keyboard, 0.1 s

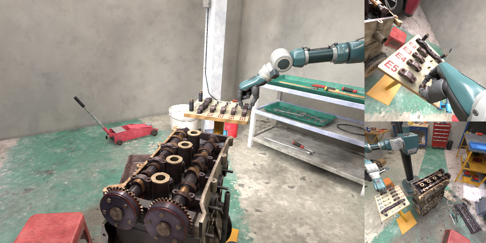R 267 330 998, 1 100 9, -95 -2 31, 4, tips 16 33 124, 16 60 125, 7 45 62, -10 43 56, -22 42 51. Base. Camera 1102, 0 37 93, 100 -1 0

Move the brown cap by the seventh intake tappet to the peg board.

> x4 thumb 0 -6 2 index -1 6 2
